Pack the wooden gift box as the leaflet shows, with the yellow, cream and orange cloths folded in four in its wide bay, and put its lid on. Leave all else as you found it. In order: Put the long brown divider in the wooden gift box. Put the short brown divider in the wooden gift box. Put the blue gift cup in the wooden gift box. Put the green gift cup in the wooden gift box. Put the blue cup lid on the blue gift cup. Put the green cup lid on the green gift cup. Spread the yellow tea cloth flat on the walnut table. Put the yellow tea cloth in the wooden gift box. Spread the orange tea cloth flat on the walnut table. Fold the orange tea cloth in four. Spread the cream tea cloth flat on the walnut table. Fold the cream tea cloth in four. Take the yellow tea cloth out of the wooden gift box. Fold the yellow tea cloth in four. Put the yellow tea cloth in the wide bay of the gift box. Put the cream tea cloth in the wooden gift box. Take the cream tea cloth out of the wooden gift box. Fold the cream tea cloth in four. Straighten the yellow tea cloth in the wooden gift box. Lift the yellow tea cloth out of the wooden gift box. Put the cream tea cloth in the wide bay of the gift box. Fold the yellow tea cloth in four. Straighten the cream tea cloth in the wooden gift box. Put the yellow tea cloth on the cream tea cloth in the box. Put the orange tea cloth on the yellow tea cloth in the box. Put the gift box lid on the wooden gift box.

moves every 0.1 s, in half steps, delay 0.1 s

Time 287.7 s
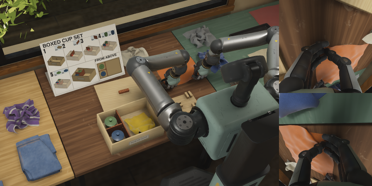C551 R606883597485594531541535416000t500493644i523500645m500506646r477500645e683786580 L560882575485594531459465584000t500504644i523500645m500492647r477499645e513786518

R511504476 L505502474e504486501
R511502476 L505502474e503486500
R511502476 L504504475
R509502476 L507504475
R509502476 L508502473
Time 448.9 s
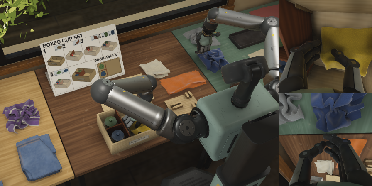C551 R608861627494599512543514411000t500493645i523503646m500507648r477502646e672770578 L512879500479597490587523543030t500524644i523477647m500476647r477477647e480770468

L503502500502500497500
hold
L501502498501500498500t500504502
L503502500501500498500
L503500500501500498500t500505502
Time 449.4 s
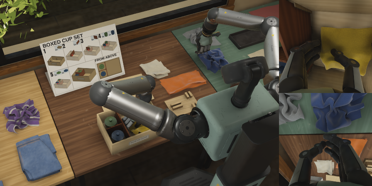C551 R608860627494599512543514411000t500493645i523503646m500507648r477502646e672771578 L512879500481598491588520543029t500523645i523477647m500476647r477477647e479770466

L503502500500500497500
L501502498500500497500t500506501
L501502498502500497500
hold
L504502498501500498500t500506501
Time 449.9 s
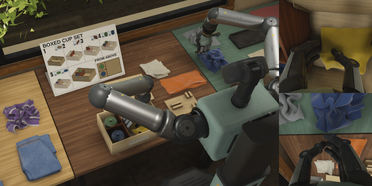C551 R608860627494599512543514411000t500493645i523503646m500507648r477502646e672771578 L512879500484598492588518543030t500525645i523477647m500476647r477477647e478771463

L506502499500500497500
L503502500500500497500
L503502500502500497500
hold
L502502497501500498500
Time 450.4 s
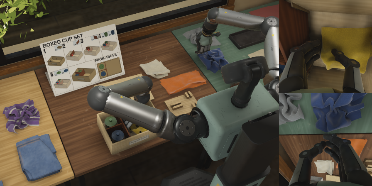C551 R608860627494599512543514411000t500493645i523503646m500507648r477502646e672771578 L513879501487599494589515544032t500526645i523477647m500476647r477477647e477772461

hold
L503502500500502497500
L503502500501502496500t500503502
hold
L502502497501500498500
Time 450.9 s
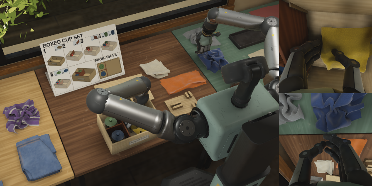C551 R608861627494599512543514411000t500493645i523503646m500507648r477502646e672771578 L513879501489599495589512543032t500526645i523477647m500476647r477477647e477773458

L504504498501500498500t500503501
L504504498501500498500
L504504498501500498500
L503504500500500497500
L503502500500500497500t500504501
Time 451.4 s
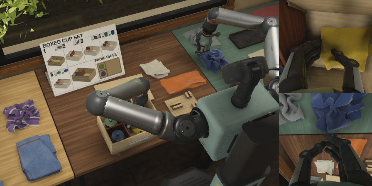C551 R608860627494599512543514411000t500493645i523503646m500507648r477502646e672771578 L513879501492600496590509544030t500525645i523477647m500476647r477477647e476774456

L504502498501500498500
L504502498501500498500
L502502497501500498500
L501502498501500498500
L503502500500500497500t500505500e493516492
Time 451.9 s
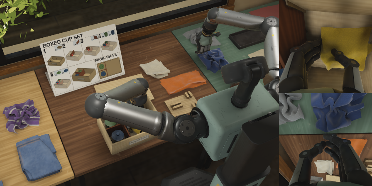C551 R608860627494599512543514411000t500493645i523503646m500507648r477502646e672771578 L513880501494600498590506544030t500525645i523477647m500476647r477477647e475775454

L504502498500500497500e493520492
L504502498501500498500
L503502500501500498500
L503502500501500498500t500503501
L503502500502500497500t500502501
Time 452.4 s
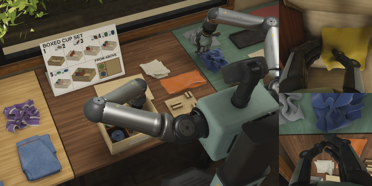C551 R608860627494599512543514411000t500493645i523503646m500507648r477502646e672771578 L514880501496600498590504544032t500527645i523477647m500476647r477477647e474777451

hold
L504502498500500497500
L504502498500500497500t500502501
L503502500501500498500t500502501
L501502498501500498500t500502501
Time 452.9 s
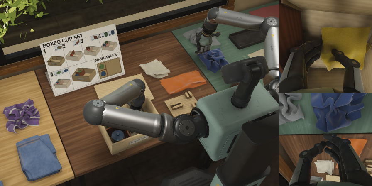C551 R608861627494599512543514411000t500493645i523503646m500507648r477502646e672771578 L514880501499600500590501544031t500526645i523477647m500476647r477477647e474779449

L501502498501500498500t500502501
L503502500501500498500
L503502500501500498500
L503502500500500497500t500502501
L503502500500500497500t500501501
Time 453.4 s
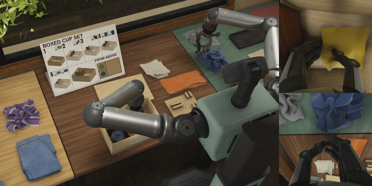C551 R608860627494599512543514411000t500493645i523503646m500507648r477502646e672771578 L514880502502600501590498544032t500526645i523477647m500476647r477477646e474779447

L504502498501500498500
hold
L503502500501500498500m500501500
hold
hold
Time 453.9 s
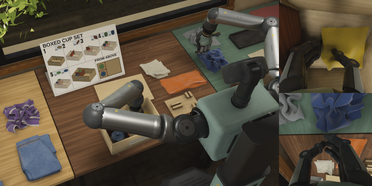C551 R608860627494599512543514411000t500493645i523503646m500507648r477502646e672771578 L515880502502600501590497544032t500526645i523477647m500476647r477477646e474780446

hold
hold
Lt500500499
hold
Li500499500
Lm500502500
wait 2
Lt500499500
hold
Lr500499501
Lt500498500i500503500m500504500r500503500
Lt500496500i500505500m500505500r500505500
Lm500505500
Lt500496500i500505500m500505500r500505500
Lt500496500i500505500m500505500r500504500
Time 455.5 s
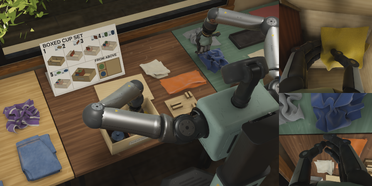C551 R608860627494599512543514411000t500493645i523503646m500507648r477502646e672771578 L515880502502600501590497544023t500522645i523480647m500481646r477480646e474780446

Lt500496500i500505500m500505500r500504500
Lt500496500i500505500m500505500r500504500
Lt500496500i500505500m500505500r500504500
Lt500496500i500505500m500505500r500504500
L502502497t500496500i500505500m500505500r500504500
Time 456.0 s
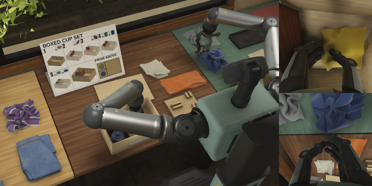C551 R608860627494599512543514411000t500493645i523503646m500507648r477502646e672771578 L515880502503600501590497544012t500518645i523487647m500488646r477485646e474780446

Lt500496500i500505500m500505500r500504500
Lt500496500i500505500m500505500r500504500
Lt500495500i500505500m500505500r500504500
Li500505500m500505500r500504500
Lt500499500i500505500m500506500r500505500
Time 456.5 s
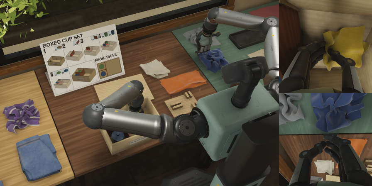C551 R608860627494599512543514411000t500493645i523503646m500507648r477502646e672771578 L515880502503600502590497544004t500515645i523493647m500493647r477490646e474780445

Li500506500m500506499r500505500
Lm500506499r500505500
Lt500500499r500505500
Lm500505499r500505500
Lt500495498i500503498m500504498r500502499
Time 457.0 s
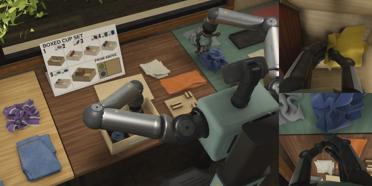C551 R608860627494599512543514411000t500493645i523503646m500507648r477502646e672771578 L515880502503600502590497544002t500516645i523499647m500496648r477496647e474780445

Lt500490497i500505498m500505498r500502498
Lt500487495i500506497m500507497r500503497
hold
hold
hold
hold
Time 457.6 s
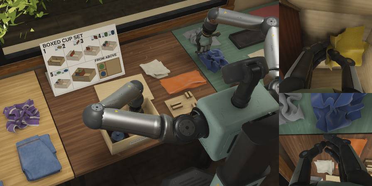C551 R608860627494599512543514411000t500493645i523503646m500507648r477502646e672771578 L515880502503600502590497544000t500514645i523502645m500496647r477498645e474780445

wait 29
L503498500
L504492501
L507484501
L507478501
L509472502499500502500
L510466503
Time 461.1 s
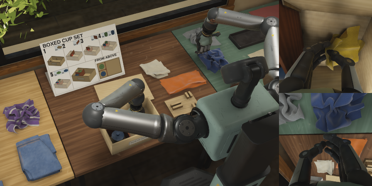C551 R608860627494599512543514411000t500493645i523503646m500507648r477502646e672771578 L516876502502600501590497544000t500513644i523504644m500495648r477498645e474778446

L512466504499502502500
L512466504
L512464504499500502500
L510464503
L509466502499500502500
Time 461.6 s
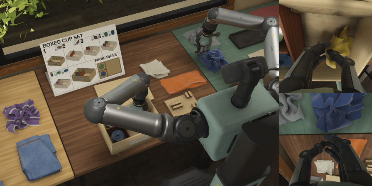C551 R608860627494599512543514411000t500493645i523503646m500507648r477502646e672771578 L519866504501600500590499544000t500513644i523504644m500495648r477498645e475773448

L509466502e508474509
L509464502
L509466502
L508466503
L508464503
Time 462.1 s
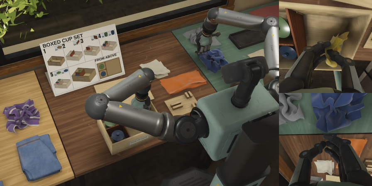C551 R608860627494599512543514411000t500493645i523503646m500507648r477502646e672770578 L520857505500600500590500544000t500513644i523505644m500495648r477498645e477767448

L508464503e512470501
L507464501e516462500
L509466502e513470500
L509466502
L508466503
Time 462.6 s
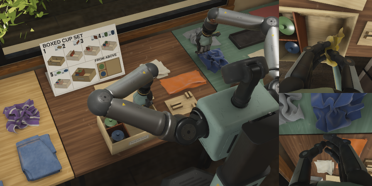C551 R608861627494599512543514411000t500493645i523503646m500507648r477502646e672771578 L522848506500600500590500544000t500513644i523505644m500495648r477498645e480760447

L509466505
L512466504e515470504
L512466504e520460500
L513466503e519466502
L513468503
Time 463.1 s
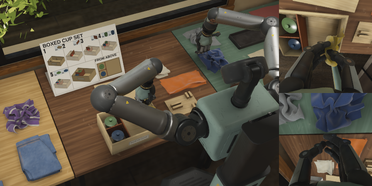C551 R608860627494599512543514411000t500493645i523503646m500507648r477502646e672770578 L525839507500600500590500544000t500513644i523505644m500495648r477498645e484752447

L513466506
L512468504
L512472504
L512474501
L509478502
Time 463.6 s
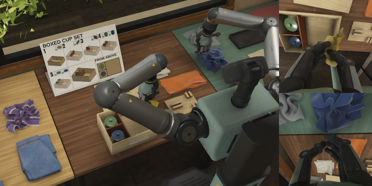C551 R608861627494599512543514411000t500493645i523503646m500507648r477502646e672771578 L528831509500600500590500544000t500513644i523505644m500495648r477498645e486748447

L507482501
L506486502
L504490501
L503494500
hold
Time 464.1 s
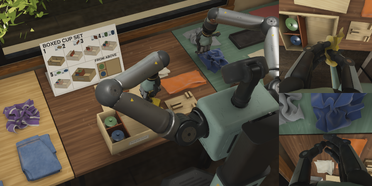C551 R608861627494599512543514411000t500493645i523503646m500507648r477502646e672771578 L529828509500600500590500544000t500513644i523505644m500495648r477498645e487746448

hold
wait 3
L502500497
hold
hold
hold
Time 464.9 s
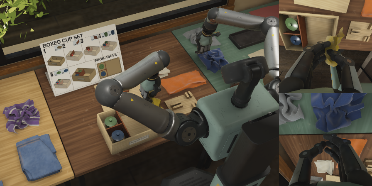C551 R608861627494599512543514411000t500493645i523503646m500507648r477502646e672770578 L529828509500600500590500544000t500513644i523505644m500495648r477498645e487746448

hold
hold
hold
hold
hold
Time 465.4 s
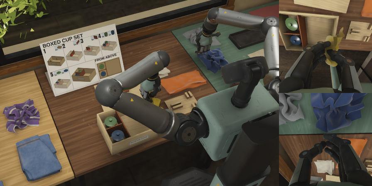C551 R608861627494599512543514411000t500493645i523503646m500507648r477502646e672770578 L529828509500600500590500544000t500513644i523505644m500495648r477498645e487746448

hold
hold
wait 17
L506500499
L509500502
L513500506501500498500
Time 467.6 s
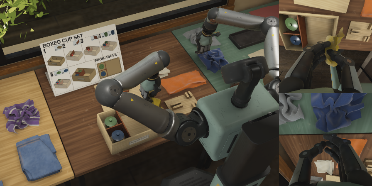C551 R608861627494599512543514411000t500493645i523503646m500507648r477502646e672770578 L530828509500600500590500544000t500513644i523505644m500495648r477498645e487746448

L518500506502500497500
L522502507502500497500
L524502509502500497500
L525502510501500496500e508494516
L527504511502500494500e506494515
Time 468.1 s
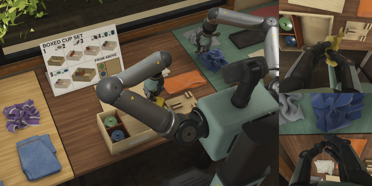C551 R608861627494599512543514411000t500493645i523503646m500507648r477502646e672771578 L535829512503600502590497544000t500513644i523505644m500495648r477498645e488745452

L527502511e504496518
L525502510502500497500e504500518
L525502510504500495500e502502517
L525502510502500494500e502500517
L525504510502500494500
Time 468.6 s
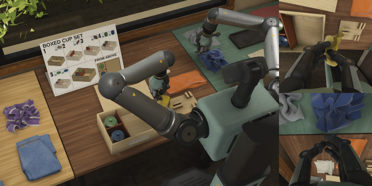C551 R608860627494599512543514411000t500493645i523503646m500507648r477502646e672770578 L542830515507600503589492544000t500513644i523505644m500495648r477498645e489744456

L525504510504500495500
L524504509502500497500
L522506507501500496500
L519508508502500494500
L518510506504500495500
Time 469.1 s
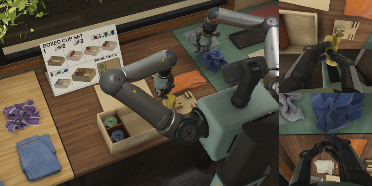C551 R608861627494599512543514411000t500493645i523503646m500507648r477502646e672771578 L548832518511599505589488544000t500513644i523505644m500495648r477498645e490745460

L513514503504500495500
L510516503504500495500
L507520501504500495500
L506524499502500494500
L503526500502500494500
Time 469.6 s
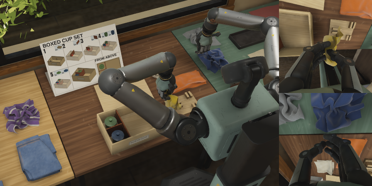C551 R608861627494599512543514411000t500493645i523503646m500507648r477502646e672771578 L551837520516598508588483543000t500513644i523505644m500495648r477498645e488749462

L498526499504500495500
L498526496504500495500
L497524495e490516497
L494524495502500497500e491516495
L492522494502500494500e487520490
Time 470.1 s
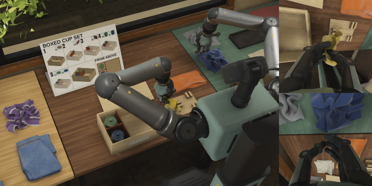C551 R608861627494599512543514411000t500493645i523503646m500507648r477502646e672771578 L551844520520598510588478543000t500513644i523505644m500495648r477498645e484754461

L491520493502500494500e484526488
L486520492502500497500e486524486
L485518490502500497500
L483518489502500497500
L481518488502500497500
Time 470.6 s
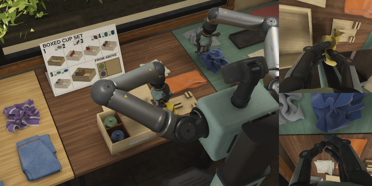C551 R608861627494599512543514411000t500493645i523503646m500507648r477502646e672771578 L547850518524596512587473542000t500513644i523505644m500495648r477498645e480761456

L480516490502500497500
L480514490502500497500
L479514488
L480516487501500498500
L480516487
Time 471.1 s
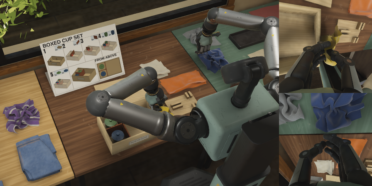C551 R608860627494599512543514411000t500493645i523503646m500507648r477502646e672771578 L542855515527595513586470542000t500513644i523505644m500495648r477498645e477768448

L480514490501500498500
L480512490502500497500e491538475
L479514488
L478514485
L481512488501500498500
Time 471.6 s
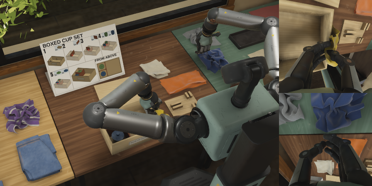C551 R608860627494599512543514411000t500493645i523503646m500507648r477502646e672771578 L536859512529595515585467541000t500513644i523505644m500495648r477498645e474776440

L485510490
L486510492
L489508494500500500500
L494504495
L495502496
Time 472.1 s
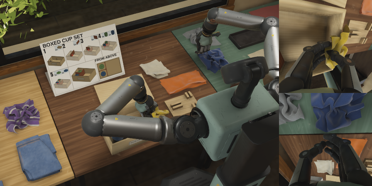C551 R608861627494599512543514411000t500493645i523503646m500507648r477502646e672771578 L532862510530594515585466541000t500512644i523505644m500495648r477498645e474779436

hold
hold
hold
hold
hold
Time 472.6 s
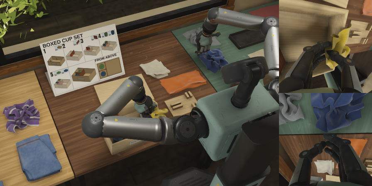C551 R608861627494599512543514411000t500493645i523503646m500507648r477502646e672771578 L531862510530594515585466541000t500512644i523505644m500495648r477498645e474780435

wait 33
L500500497
L498502496
L497506495
L494508495
L492508494
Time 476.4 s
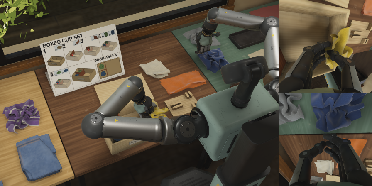C551 R608860627494599512543514411000t500493645i523503646m500507648r477502646e672771578 L530863510530594515585466541000t500512644i523505644m500495648r477498645e474781434

L492510494499500502500
L492512494
L492510494
L491510493
L489510494499500502500e497514498
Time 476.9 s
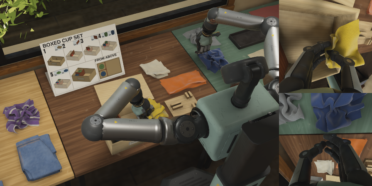C551 R608861627494599512543514411000t500493645i523503646m500507648r477502646e672771578 L528866508530594514585467541000t500512644i523505644m500495648r477498645e474783432

L489512494
L492512494500498503500
L492510494499500504500
L492508494
L492508494498500503500
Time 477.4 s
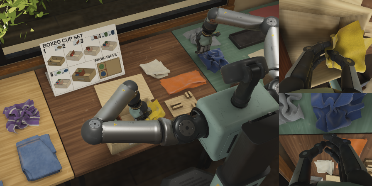C551 R608860627494599512543514411000t500493645i523503646m500507648r477502646e672771578 L525870507528595514585469542000t500512644i523505644m500495648r477498645e474785432

L492508494
L492508494499500504500
L492508494499500504500
L492508494499500504500
L492508494498500506500
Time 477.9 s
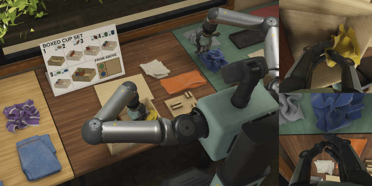C551 R608860627494599512543514411000t500493645i523503646m500507648r477502646e672771578 L522873505525596512586472542000t500512644i523505644m500494648r477498645e474786432

L494508495498500506500
L494506495498500506500
L492506494498500506500
L492506494496500505500
L494504495496500505500m500509496
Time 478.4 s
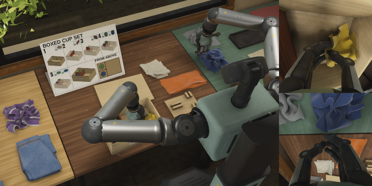C551 R608861627494599512543514411000t500493645i523503646m500507648r477502646e672771578 L520875504520597510588477542000t500512644i523505644m500494648r477498645e473786433

L494504495498500506500
L494504495498500506500
L494502495498500506500
L494502495498500506500
L494502495498500506500
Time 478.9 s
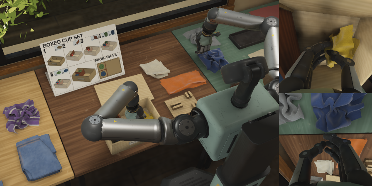C551 R608860627494599512543514411000t500493645i523503646m500507648r477502646e672771578 L517876503515599507589483543000t500512644i523505644m500494648r477498645e473785436

L494502495498500506500
L497502495496500505500
L497502495496500505500
L494500495498500506500
L494500495498500506500
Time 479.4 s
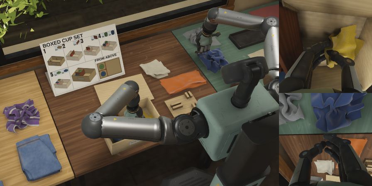C551 R608860627494599512543514411000t500493645i523503646m500507648r477502646e672771578 L515877502511599505589488543000t500512644i523505644m500494648r477498645e473784438

L495500496
L497500498499500504500
L498500496
L500500497499500502500
L500500497
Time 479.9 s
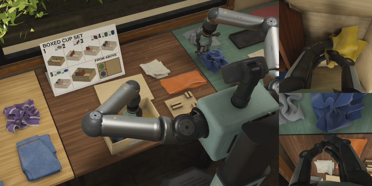C551 R608861627494599512543514411000t500493645i523503646m500507648r477502646e672771578 L513878501507600504590492543000t500512644i523505644m500494648r477498645e473784439

hold
hold
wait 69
L504492501
L507484501499500502500
L510474503
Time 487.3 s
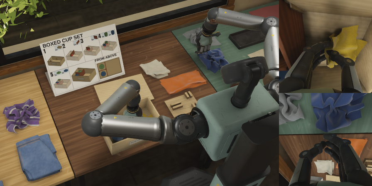C551 R608860627494599512543514411000t500493645i523503646m500507648r477502646e672771578 L514876501506600503590493543000t500512644i523505644m500494648r477498645e473783440

L513468506500500503500
L516458505
L518454506498500503500
L517450508
L513450506
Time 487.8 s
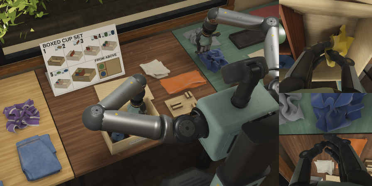C551 R608860627494599512543514411000t500493645i523503646m500507648r477502646e672771578 L517865503504600502590496544000t500512644i523505644m500494648r477498645e474777444

L509448505499500502500e510460510
L508448503e515448510
L506448505499500502500e515450504
L503448502499500502500e516454500
L500446503499500502500e514460498
